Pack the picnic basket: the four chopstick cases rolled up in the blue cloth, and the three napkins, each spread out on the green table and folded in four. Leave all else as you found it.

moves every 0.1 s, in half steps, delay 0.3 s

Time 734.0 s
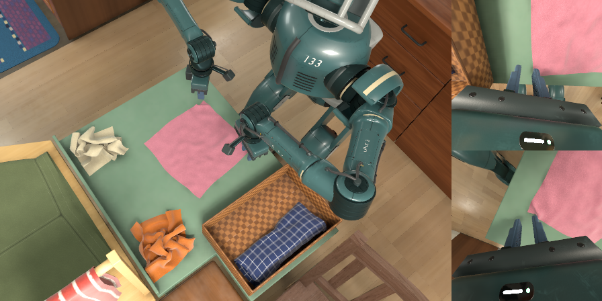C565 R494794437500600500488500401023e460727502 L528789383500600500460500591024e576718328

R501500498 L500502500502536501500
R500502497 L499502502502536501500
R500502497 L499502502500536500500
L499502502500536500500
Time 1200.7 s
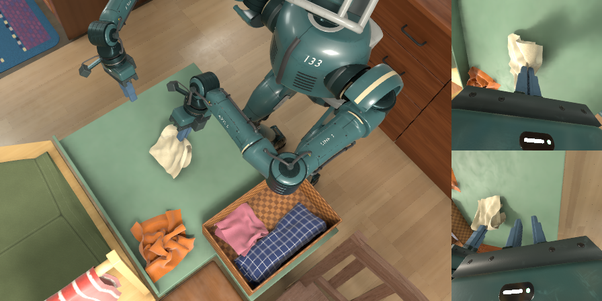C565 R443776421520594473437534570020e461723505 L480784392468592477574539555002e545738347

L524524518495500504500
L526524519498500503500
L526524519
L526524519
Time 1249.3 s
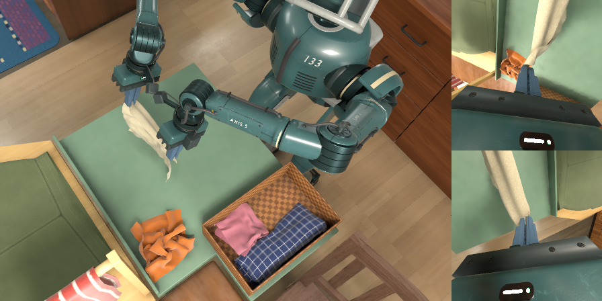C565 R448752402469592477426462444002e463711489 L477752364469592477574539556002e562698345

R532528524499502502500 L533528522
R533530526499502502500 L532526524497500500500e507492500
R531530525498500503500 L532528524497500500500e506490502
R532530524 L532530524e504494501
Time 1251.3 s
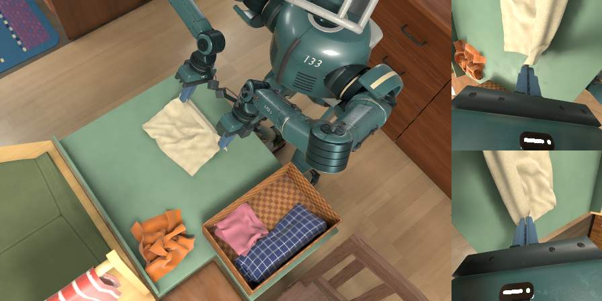C565 R481787426463588471429453447002e461723504 L510787388463588472571547553002e560700346

hold
hold
R502502501501500498500 L502502501501500498500
R503504502504498495500 L503504502504500495500
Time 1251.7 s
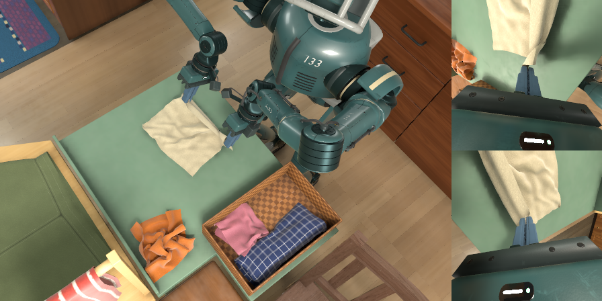C565 R482788427463589473429454447002e460723503 L513791391463589472571546553002e557702347

R508508506506498492500 L508506506506498492500
R514514508508500489500 L511508508507498490500
R520518510511500485500 L513512512507500488500
R522520511513500485500 L515514513509500484500
R522522514512500484500 L517516515511500485500
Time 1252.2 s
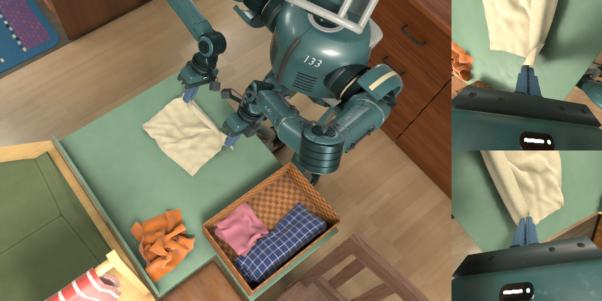C565 R483789428467591474428458445002e460723503 L514792391466591475572542555002e557703347

R522524514512500484500 L517516515511500488500
R522524514511500485500 L517516515509500487500
R521522513509500487500 L517516515508500489500
R516520512508500489500 L515516513507500490500
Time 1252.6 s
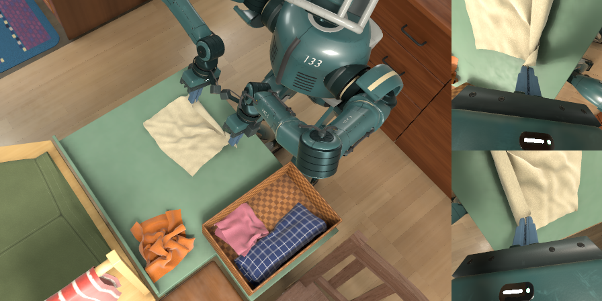C565 R487794430477596483424471442002e460725501 L517795394475595481576531557002e556706345

R515518511507498490500 L513514512506498492500
R510514507505498494500 L510510507505500494500
R505508504504500495500 L506506505502500497500
R503504502 L503504502501500498500
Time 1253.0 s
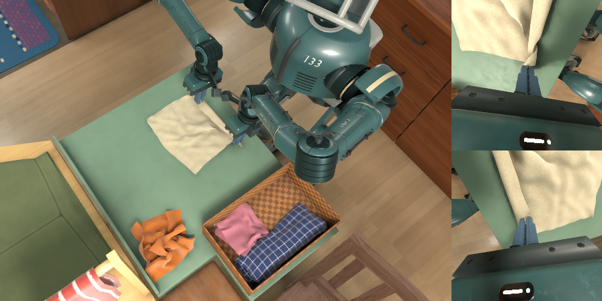C565 R491799433486599490421483441002e459727500 L521799397483598487578521559002e556709344

hold
hold
hold
R500500500500500500510
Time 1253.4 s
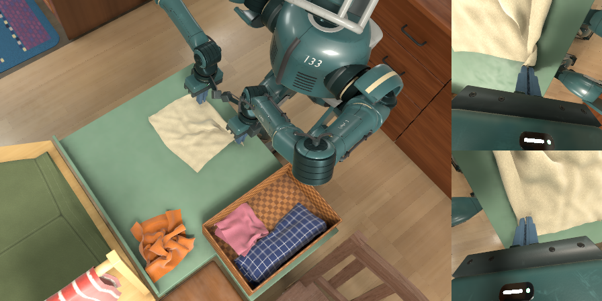C565 R493801434490599493421488440002e459728500 L522800399486598489578517560002e555711344

R500496500500500500519
R502486504
R502474507500502497500e505482514
R492456507499508492500e510478530
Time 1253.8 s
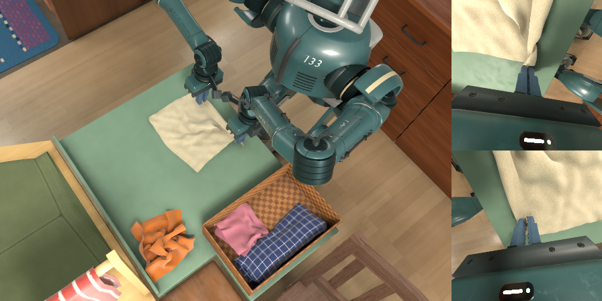C565 R493801434490599493421488440012e459728500 L522800399486599489579517559002e555711344

R481444506497516490500e512482544
R472454502494526488500e514490545 L500500500
R467472498495530486497
R463488493497532488500
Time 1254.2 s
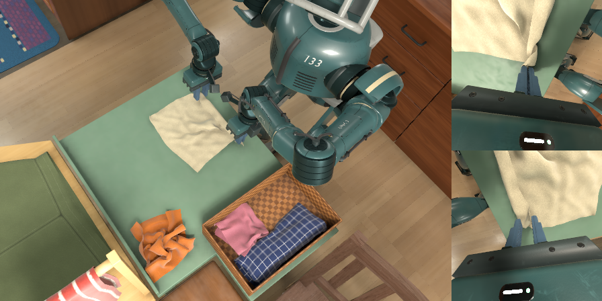C565 R492793436494600492418490443021e460725503 L522800399486598489579517559002e555710344

R461496489497534488500
R458500486498534489500
R457502484500534490496
R457502481500534490500
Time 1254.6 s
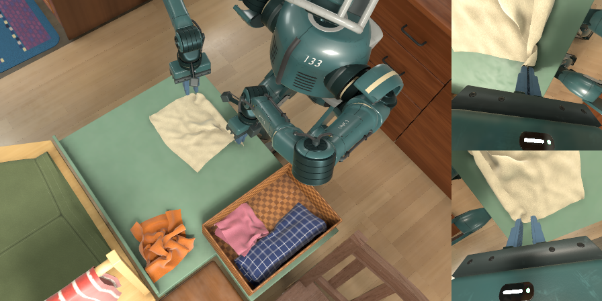C565 R485788435501599490407497464018e462724511 L522800399486598489579517559002e555710344

R455500480500534490500
R457500478502534491500
R459500478502534491496
R462500477500536493500
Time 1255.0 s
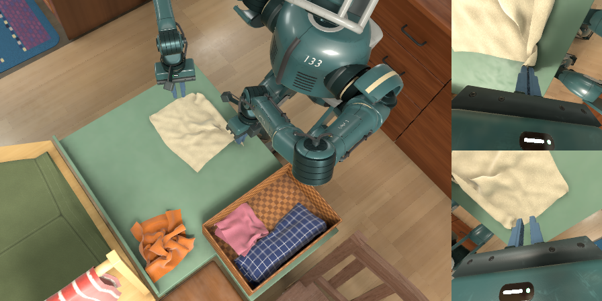C565 R475788431507599488401505489014e462726512 L522800399486598489579517559002e555710344

R465500480500534493500e496496485
R468502479500534493500e496496485
R473504480500534493500e497498488
R474508481500534493500
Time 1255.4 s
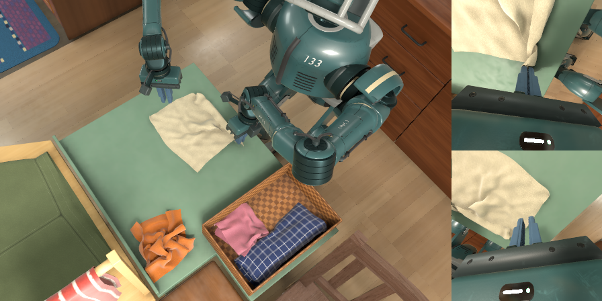C565 R467788426510599487402512515010e461727508 L522800399486598489579517559002e555710344

R474510481499536492497
R477512481499536492500
R480514480500534493493
R483514483500530493500
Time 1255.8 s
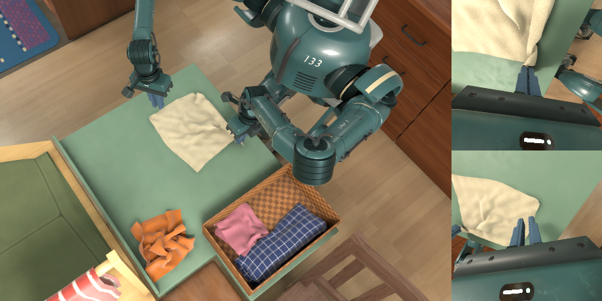C565 R461789421512598484410518539010e460726505 L522800399486598489579517559002e555711344

R486512485502526494500
R493508490501518496500
R495506494500510497500
R497502498
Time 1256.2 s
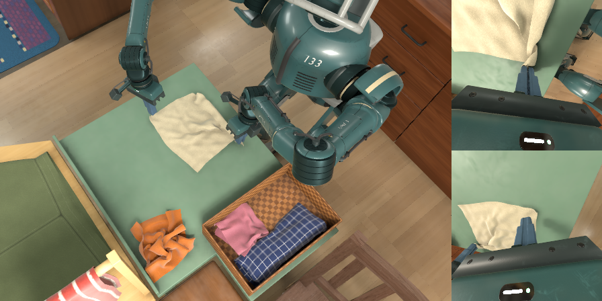C565 R457792417514597481423523560000e459728502 L522800399486598489579517559002e555710344

R498500499500502500500
hold
hold
R503502500502500501500
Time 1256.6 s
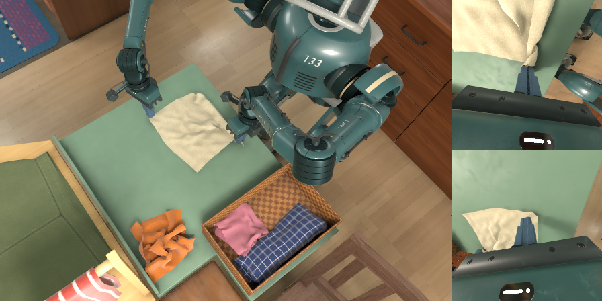C565 R456793416515597481428524565000e459729500 L522800399486598489579517559002e555710344

R504506501503502502500
R507510500506504505500
R509514502508504506500
R512518501511506505500
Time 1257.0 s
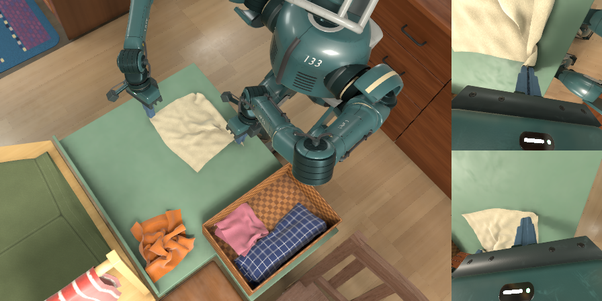C565 R456793416514597481429523566000e459729500 L522800399486598489579517559002e555710344

R512520501512506507500
R510518500511506508500
R509516502510506507500
R509512502508504503500
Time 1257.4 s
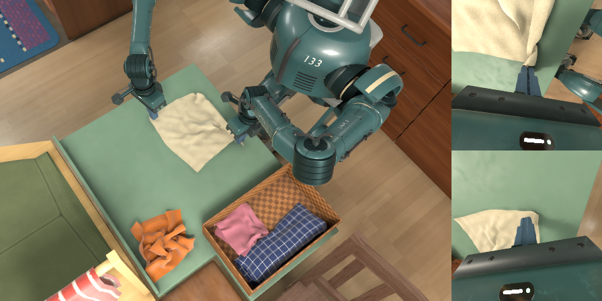C565 R458797416509599488431515570000e459728497 L522800399486598489579517559002e555710344

R506508499506502502500e500492490
R503504500502502501500e501492496
R500500500
hold
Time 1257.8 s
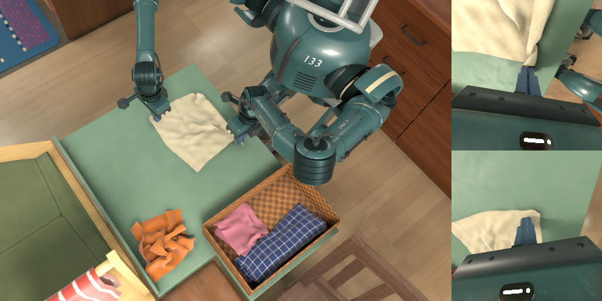C565 R460800416505600494433508573000e458727493 L522800399486598489579517559002e555710344

hold
hold
R500504500
R503510500502500501500
R503512500
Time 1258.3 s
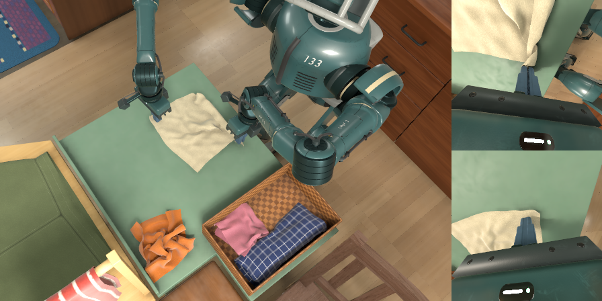C565 R460800416504600494433507574000e459726492 L522800399486598489579517559002e555710344

R503512500502500501500
R502512501502500501500
R502510501
R502510501
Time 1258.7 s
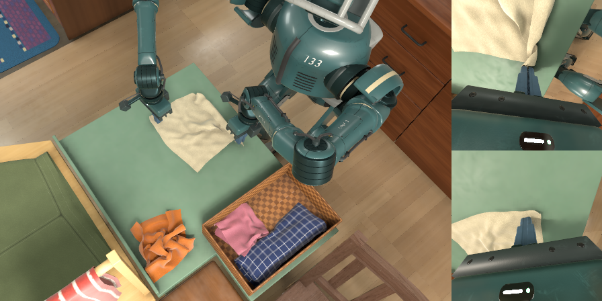C565 R460802416504600495433506574000e458727492 L522800399486598489579517559002e555710344

R502508501
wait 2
R498506499 L497500498
R492506494 L494502495501500498500
R487504491 L492504494502500497500
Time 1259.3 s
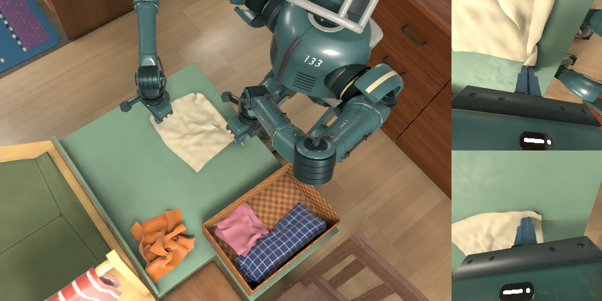C565 R461803416503600496433505574000e458727491 L522800399486598489579517559002e555710344

R484504491 L492504494502500497500
R483504490 L492504494502500497500
R484504488 L492504494502498497500
R484504488 L492504494502500497500
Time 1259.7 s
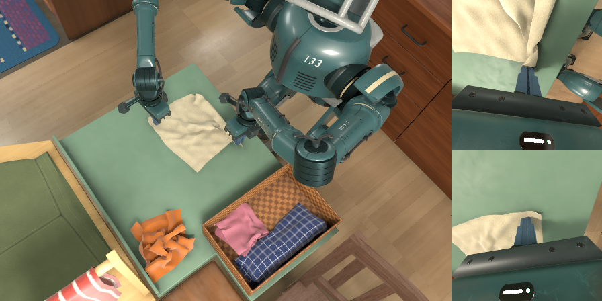C565 R459803415503600496433505574000e458728490 L521801398488599490579516559002e555711343

R484504491 L492504494502500497500
R486504492 L492504494502500497500
R485504489 L492504494
R484504488 L492504494502500497500
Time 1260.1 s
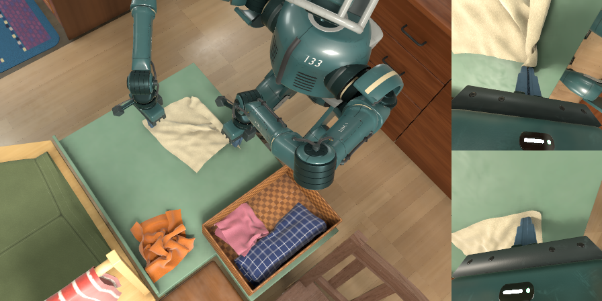C565 R455802413503600496433505574000e458728488 L520802396490599492579513560002e556713342

R484504491 L492504494
R484504491 L492504494502500497500
R484504491 L492504494502500497500
R484504488 L492504494502500497500
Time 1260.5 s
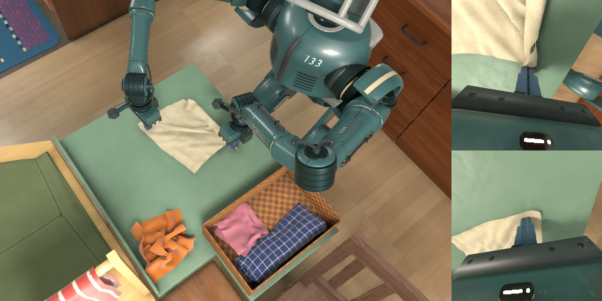C565 R452802410503600496433505574000e458729485 L518802395492599494579510560002e556714341

R484504488 L492504494
R484504491 L492502491502500497500
R484504491 L493502492
R484504488 L492504494502500497500
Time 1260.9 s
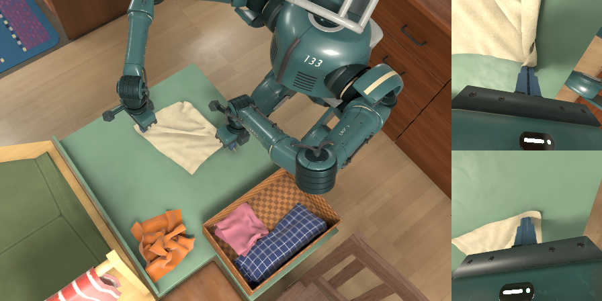C565 R449802408503600496433505574000e458729483 L516802394494600496580507560002e557715340

R484504488 L492504494
R484504491 L492504494501500496500
R484504491 L493504492
R483504490 L492504494502500497500
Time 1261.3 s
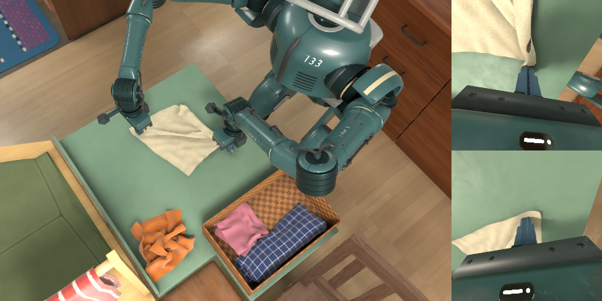C565 R446802406503600496433506574000e458730480 L515802393496600497580505560002e557716340

R485504489 L492504494502500497500
R485506489 L492504494502500497500
R484506491 L493504492502500497500
R486506492 L495504494
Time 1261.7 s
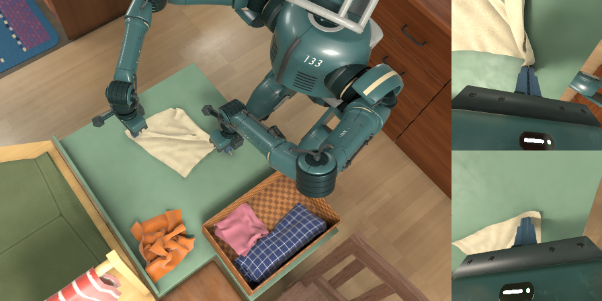C565 R443802404503600495433506574000e459731477 L513802392498600499580502560002e557717339

hold
hold
hold
R500500500502500501500 L500502500498500499510
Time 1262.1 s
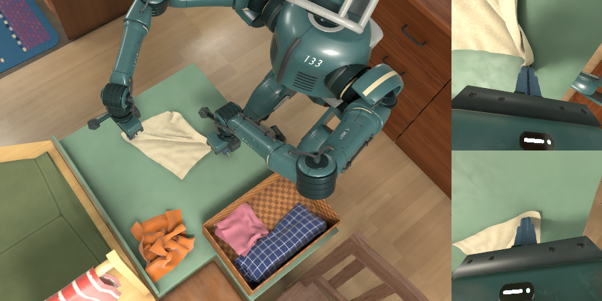C565 R440802402503600496433506574000e459732475 L512802390500600500580500560002e557718339

R502494501 L500498500498500499517
R506480502 L501484498500502500500
R512466507498500499500 L501468496503508502508
R523468509497500498500 L498462493505518504500
R528478508495500496500 L493464490505526504497
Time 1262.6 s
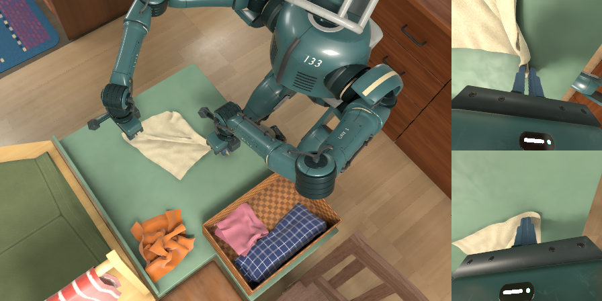C565 R440802402503600496433505574000e459731474 L512802390500600500580500560013e557718339

R531486508495502496500 L481474486504530505500
R530492507495504496500 L465486480504532505495
R528496506498504496500 L457494478502532504500e496510499
R525498506498504496500 L452496475502532504495e490512503
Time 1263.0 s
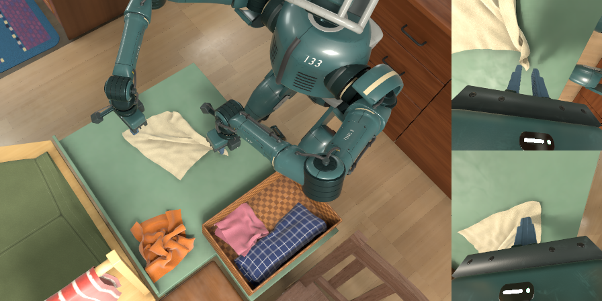C565 R445796403504600494433507574000e459728479 L511795389498600503586500550020e561716336

R525498506495504496500 L448498472502532504500e490512503
R525500506495504496500 L447500474502532504500
R525502506496504495500 L449502478501532506500
R526502505496504495500 L451508479501532506497
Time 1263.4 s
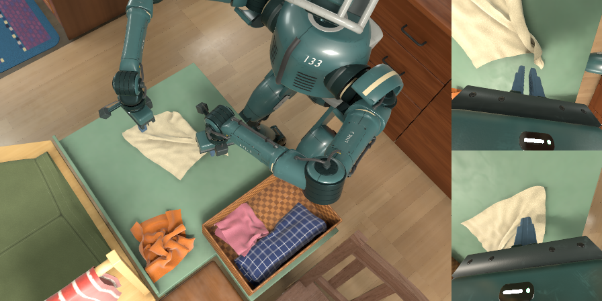C565 R451795405506599492436511576000e459727483 L503792384496600505596502528010e561718336

R526506505496504495500 L451516482501532506500
R524508505495502496500 L451522486502530507495
R521508505495502496500 L454526488501528508500
R519508504495502496500 L461526489500524507500
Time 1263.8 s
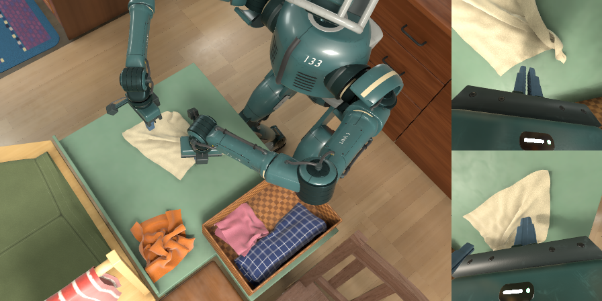C565 R457795406509599488438515577000e458728487 L492793379495600508600505504004e557723337

R515506503 L472518492499516504500
R509504502498502499500 L481510496500510503500
L491504498
hold
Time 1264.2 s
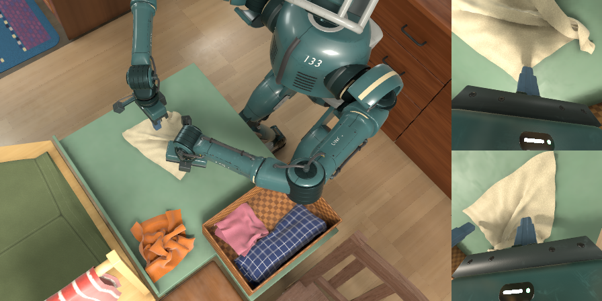C565 R461796407511598484440519578000e458729490 L482798376493599510598509483000e553729339

L500500500500500500500
hold
L500502500
L500506500497500498500
L500512500495500496500
L502516501495500496500
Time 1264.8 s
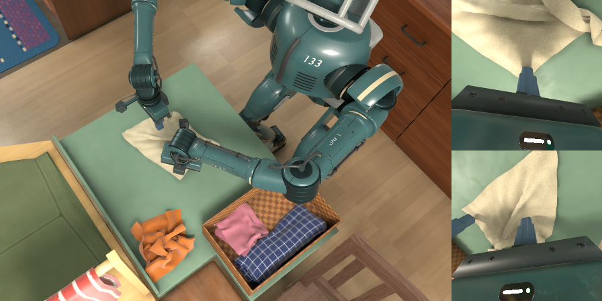C565 R462797408512598484441520578000e458729490 L480799375492599511597510478000e552731340

L502516501494500495500
L500516500494500495500
L500516500494500495500
L501514498
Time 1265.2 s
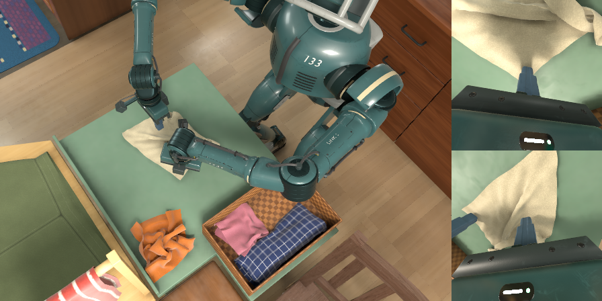C565 R462797408512598484441520578000e458729490 L480801375494599508597508478000e550731342

L501510498
hold
hold
R500502500
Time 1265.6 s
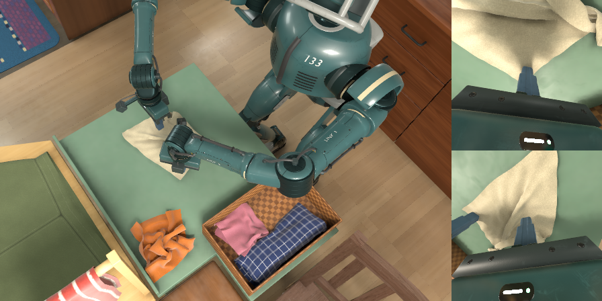C565 R463797408512598483441520578000e458729490 L480802375497600504598504478000e548731344

R502508501504500501500
R502516504508500503500 L501508498
R502520504508500506500
R503520502510498507500 L501506498
R505518504510500507500
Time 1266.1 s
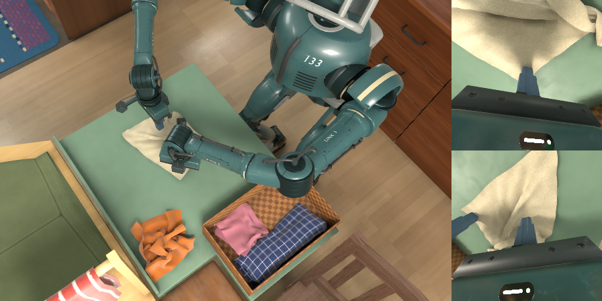C565 R463798408511598485441519578000e458729490 L480802375497600504598504478000e548731344

R502516504508500506500
R500512503
hold
hold
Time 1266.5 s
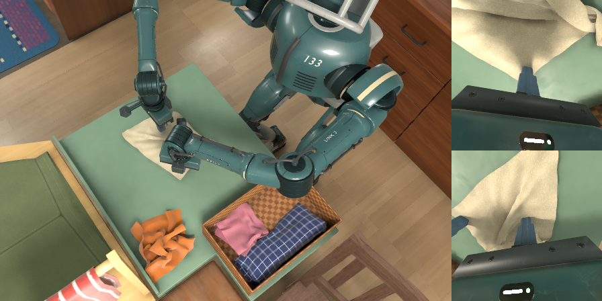C565 R463802409507599491440511579000e458729486 L480802375497600504597504478000e548731344

hold
L501508498
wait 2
R504506505
R506504512
R510504517
R511504518
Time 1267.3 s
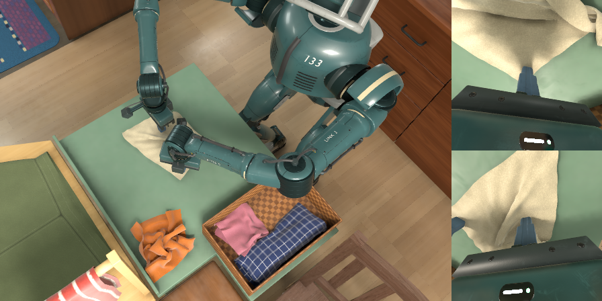C565 R464802409505600493440509579000e458729485 L480802375497600504597504478000e548731344

R511504518 L501506498
R510504520
R510504520
R511504518
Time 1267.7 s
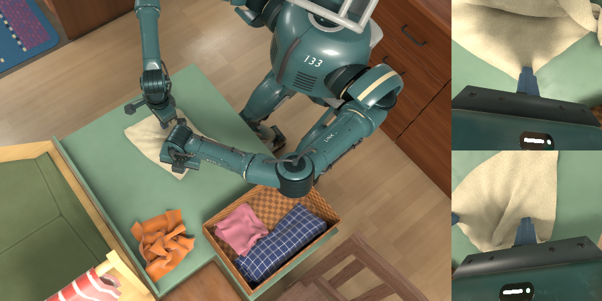C565 R465802412505600493440509579000e458729488 L480802375497600504597504478000e548731344

R511502518
R511502518 L501508498
R511504518
R511504518
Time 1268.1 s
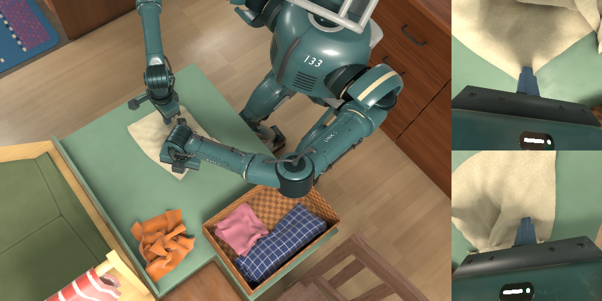C565 R468802416505600493440509579000e458729492 L480802375497600504597504478000e548731344

R511502518
R511504518
R510504517
R511504518
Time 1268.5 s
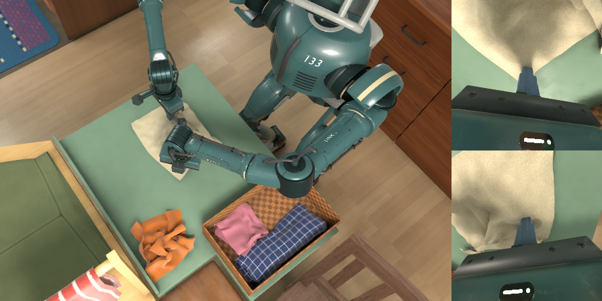C565 R470803420505600493440509579000e458729496 L480802375497600504597504478000e548731344

R511504518 L501506498
R511502518
R511504518 L501508498
R510504520
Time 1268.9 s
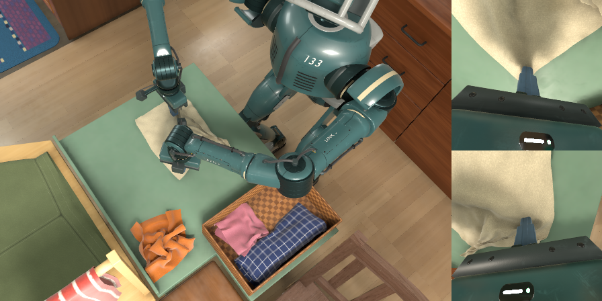C565 R473803424505600493440509579000e459729499 L480802375497600504597504478000e548731344

R511504518
R511502518
R511504518 L501506498
R510502517
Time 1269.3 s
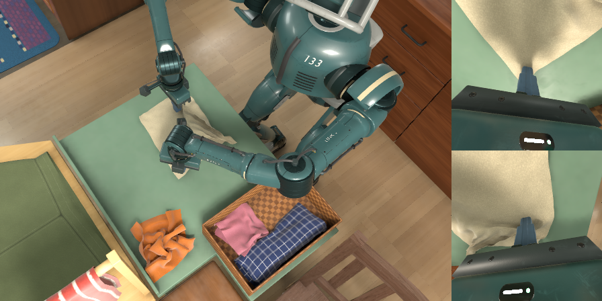C565 R475803428505600493440509579000e459729503 L480802375497600504597504478000e548731344

R511502518
R511504518 L501508498
R510502517
R510502520
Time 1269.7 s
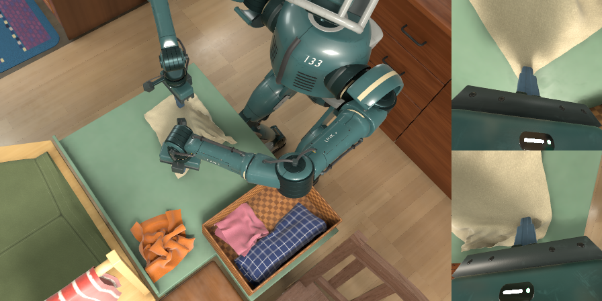C565 R477803431505600493440509579000e460729506 L480802375497600504597504478000e548731344

R509502514
R504502508 L501506498
hold
hold
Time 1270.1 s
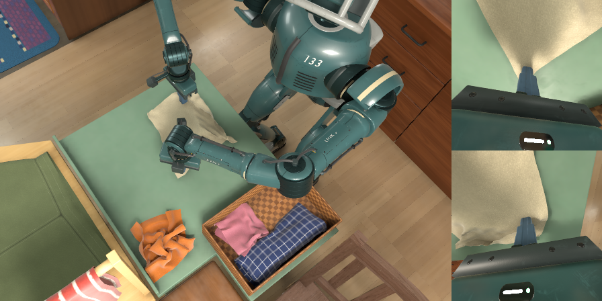C565 R479803435505600493440509579000e461730510 L480802375497600504597504478000e548731344

R497496498 L501508498
R496488495501496498500
R493478490500488500500
R487472488500482500500
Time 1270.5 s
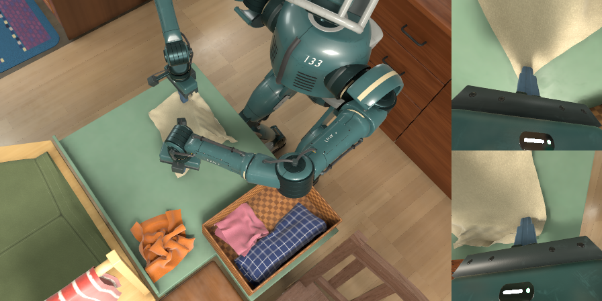C565 R480802436505600493440509579000e461730511 L480802375497600504597504478000e548731344

R484474491498474496500
R484480495496470495510 L501506498
R486486499495468496508
R487490501494468495513
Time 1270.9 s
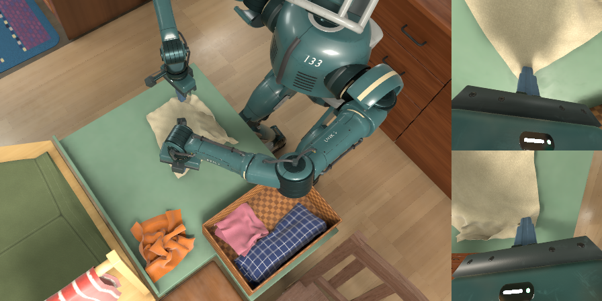C565 R478798434507600494432509573000e461729510 L480802375497600504597504478000e548731344

R489492502494468495500
R490492503494470495509
R490490503494468495500 L501508498
R490490503494468495503
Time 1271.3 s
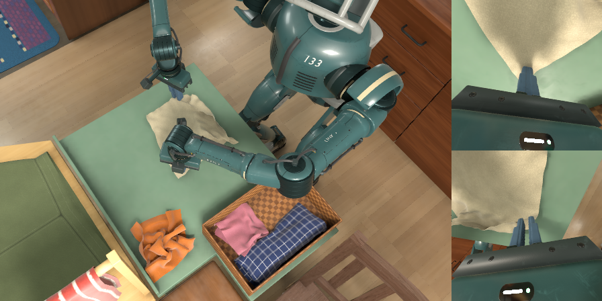C565 R475795434512599492417515554013e462729512 L480802375497600504597504478000e548731344

R493490502494468495500
R493492502492470497503e502498507
R493492502492470497500e502498507
R493490502492470497500e502498504
